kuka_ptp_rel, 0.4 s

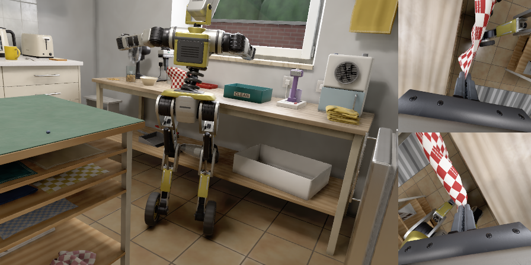R joints 80 17 -84 130 77 -87 63, 259 30 943, 6 23 -97, 76 -64 -11, 2. L joints 66 63 -60 120 -88 101 121, 360 248 953, -8 -10 -99, -92 40 3, 2. Torso joints 397. Base. Camera -1658 -289 1121, 95 13 -28, 16 -98 8

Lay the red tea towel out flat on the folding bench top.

R: PTP_REL {A1 -4.75, A2 7.11, A3 -2.95, A4 4.45, A5 -11.04, A6 9.98, A7 -12.77}
R: GRIP(3.1)
L: PTP_REL {A1 -1.86, A2 -0.40, A3 -1.19, A4 -2.43, A5 -1.37, A6 -1.07, A7 -2.57}
L: GRIP(0.0)
